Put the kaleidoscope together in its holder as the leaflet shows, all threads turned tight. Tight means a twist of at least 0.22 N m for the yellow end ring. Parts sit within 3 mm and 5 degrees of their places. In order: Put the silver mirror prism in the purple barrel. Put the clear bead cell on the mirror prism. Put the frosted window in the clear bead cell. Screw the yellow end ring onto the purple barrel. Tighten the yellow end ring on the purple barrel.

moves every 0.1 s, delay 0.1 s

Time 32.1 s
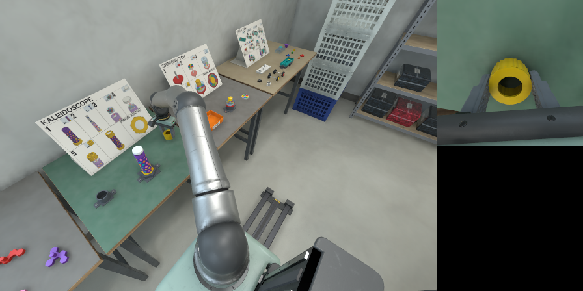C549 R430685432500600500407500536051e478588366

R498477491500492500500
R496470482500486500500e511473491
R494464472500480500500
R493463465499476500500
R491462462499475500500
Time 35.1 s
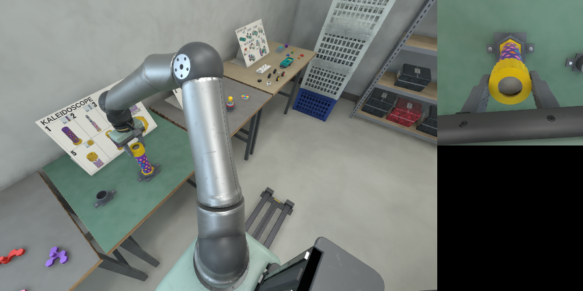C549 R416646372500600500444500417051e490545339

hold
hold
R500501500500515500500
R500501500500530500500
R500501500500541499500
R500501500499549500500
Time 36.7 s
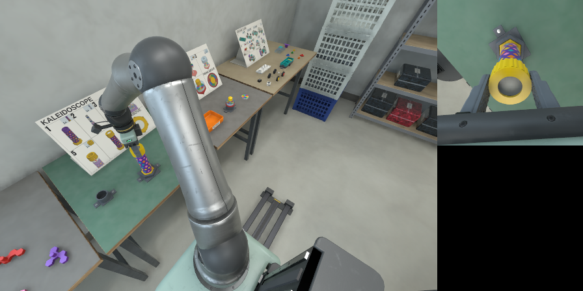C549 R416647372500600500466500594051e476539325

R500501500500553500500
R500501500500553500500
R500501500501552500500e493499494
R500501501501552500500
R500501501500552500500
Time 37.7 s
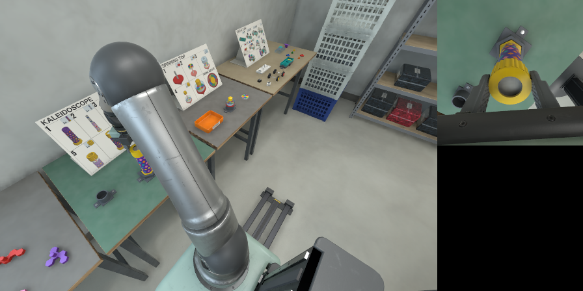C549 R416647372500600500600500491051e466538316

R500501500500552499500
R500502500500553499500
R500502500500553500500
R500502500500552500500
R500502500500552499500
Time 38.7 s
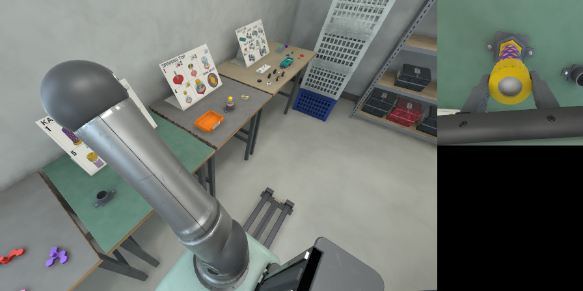C549 R416648372500600500450500414051e454540306

R500501500500520500500
R500501500
R500501500500501500500
R500500500500498500500
R500500500500485500500
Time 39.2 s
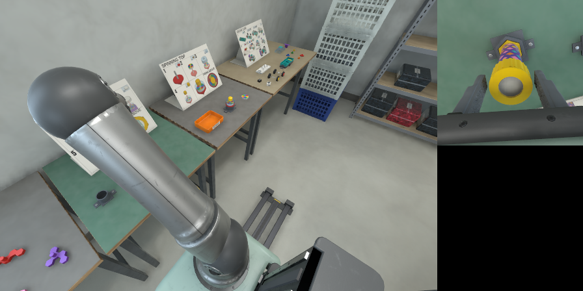C549 R416648372500600500424500435064e451541304

R500500500500471500500
R500500500500459500500
R500500500500451500500
R500499500500448500500
R500499501500448500500
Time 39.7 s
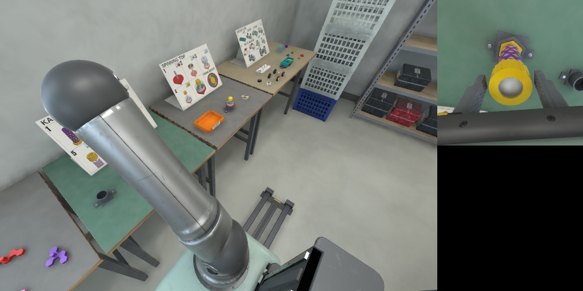C549 R416648372500600500474500403064e455540307

R500500500500448500500e513497511
R500500500500448500500
R500500500500448500500
R499500500500448500500
R500500500500448500500
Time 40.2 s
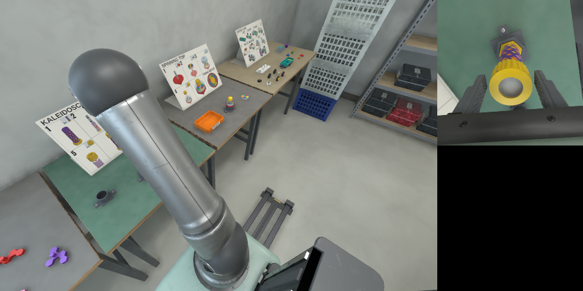C549 R416648372500600500568500426064e461538312

R500500500500448500500
R500500500499448500500
R500500500499448500500
R501500500500448500500
R500500500500448500500
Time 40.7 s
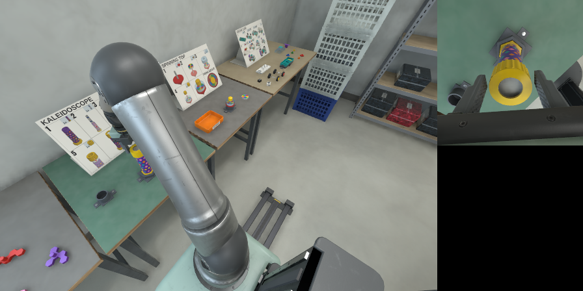C549 R416648372500600500599500517064e467538317

R500500500500448500500
R500500500500447500500
R500500499500447500500
R500500500500448500500
R500500500500448500500
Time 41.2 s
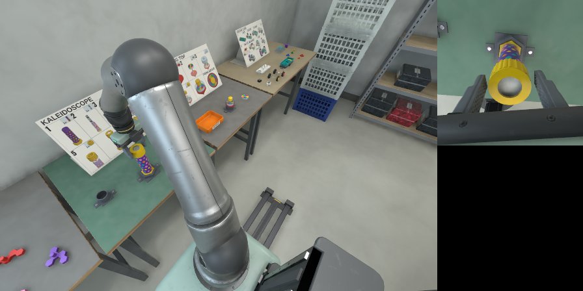C549 R416648372500600500538500593064e472538321

R500500500500448500500
R500500500500448500500e512503512
R500500500500448500500
R500500500500448500500
R500500500500448500500
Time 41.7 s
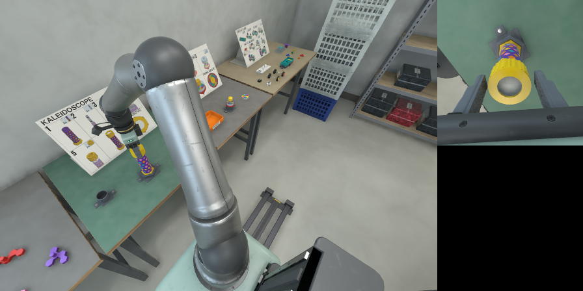C549 R416648372500600500443500582064e478539327

R500500500500448500500
R500500500500448500500
R500500500500447500500
R500500500500448500500
R500500500500448500500
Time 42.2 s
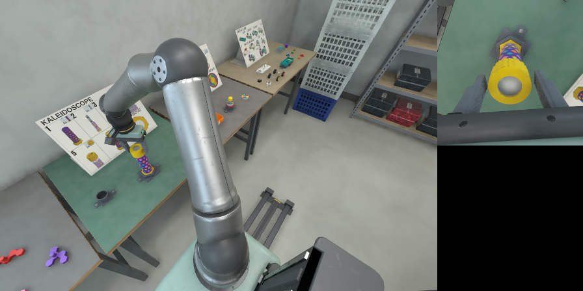C549 R416648372500600500400500495064e483542333

R500501500499449500500
R500500500499456500500
R500500500500465500500
R500500500500480500500
R500500500500494500500
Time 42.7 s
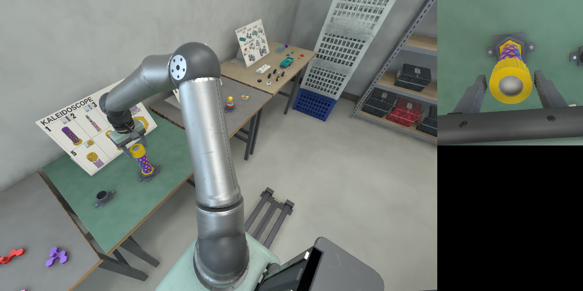C549 R416647372500600500440500420064e489546339

hold
hold
R500500500500500500481
hold
hold
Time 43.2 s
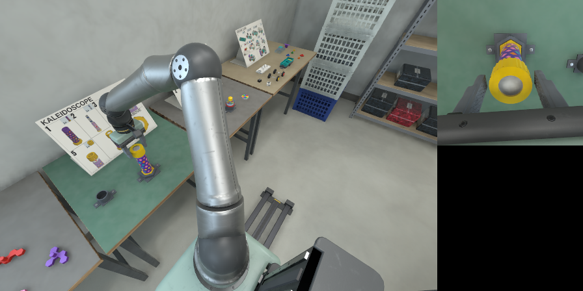C549 R416647372500600500444500417056e489546340

hold
R500500500500503500500
R500500500500515500493
R500501500500529500504
R500501500500541500500
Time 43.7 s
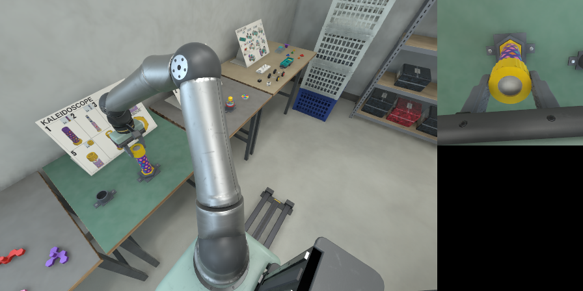C549 R416647372500600500436500423051e488545339

R500501500500548500500
R500501500500551501500
R500501500500552501500
R500501500500552500500e491496490
R499501500500552500500
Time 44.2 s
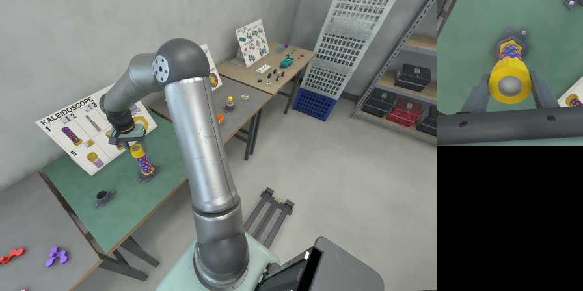C549 R416648372500600500400500502051e483542333

R500501500500553500500
R500501500501553500500
R500501500501552500500
R500501501500552500500
R500501501500552500500
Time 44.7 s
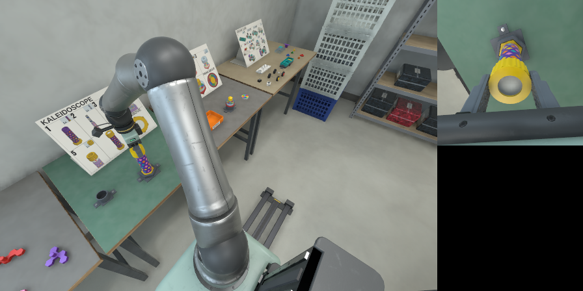C549 R416648372500600500448500586051e477539327

R499501500501552500500
R499501500501552500500
R500501501501553500500
R500501501500553500500
R500501501500552500500
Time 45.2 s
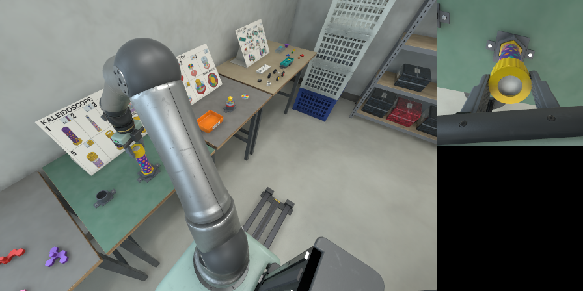C549 R416648372500600500544501590051e471538321

R500501501501552499500
R500501500501552499500
R500501500500552500500
R501501501500552500500
R500501500500552499500
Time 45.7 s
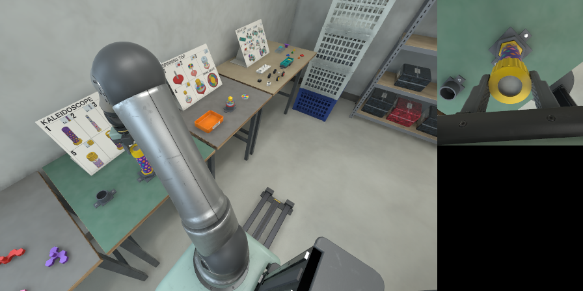C549 R416648372499600500599501511051e466538316

R500501500500552499500
R500501500500552499500e492501494
R500501500500553500500
R501501500500553500500
R500501500500552500500
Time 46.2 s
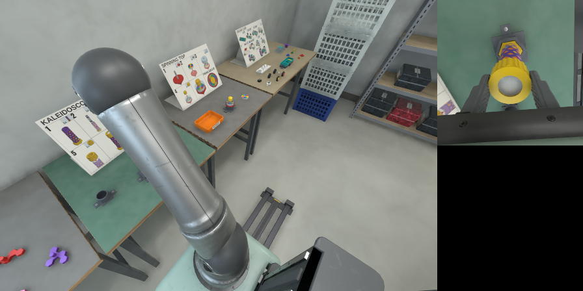C549 R416648372500600500562500422051e461538312

R500501500500552500500
R500501500500552500500
R500501500500552500500
R500501500500551500500
R500501500500544500500
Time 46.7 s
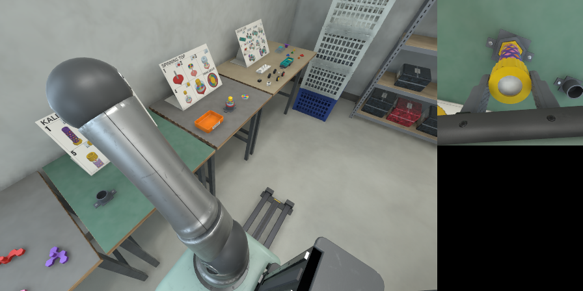C549 R416648372500600500467500405051e455540307

R500501500500535500513
R499501500500520500500
R500500500500506500500
hold
R500500500500498500500
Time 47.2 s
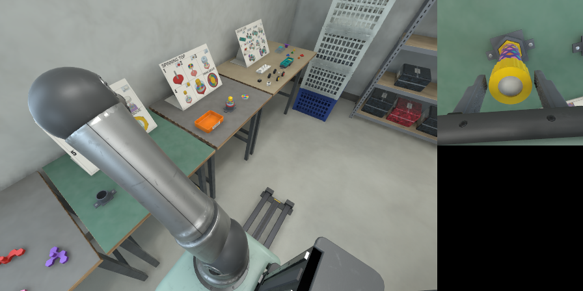C549 R416648372500600500424500435064e451541304

R499500500500485500500
R500500500500471500500
R501500500500459500500
R500500500500451500500
R500500500500448500500
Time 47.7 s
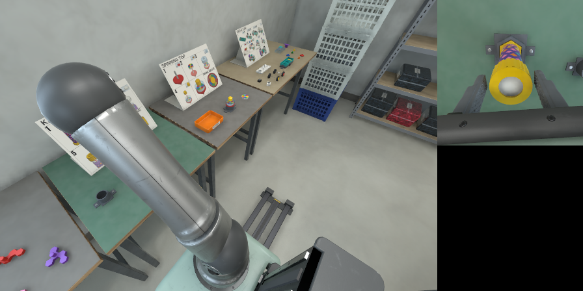C549 R416648372500600500456500410064e454540306

R500500500500448500500
R500500500500448500500
R500500501500448500500
R500500500500448500500
R500500500500448500500
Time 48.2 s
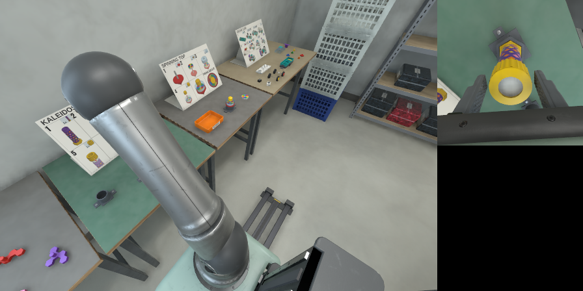C549 R416648372500600500551500414064e460539311

R500500500500448500500
R500500500499448500500
R500500500499447500500
R500500500500447500500e512499511
R500500500500448500500
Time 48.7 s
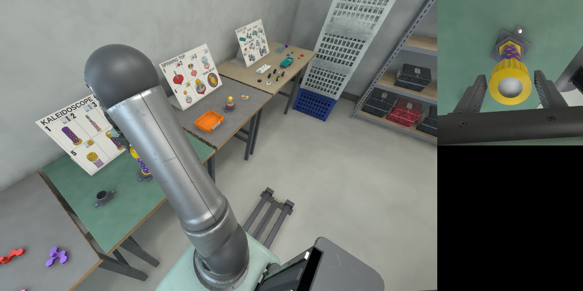C549 R416648372500600500600500498064e465538316

R500500500500448500500
R500500500500448500500
R500500500500448500500
R500500500500448500500
R500500500500448500500
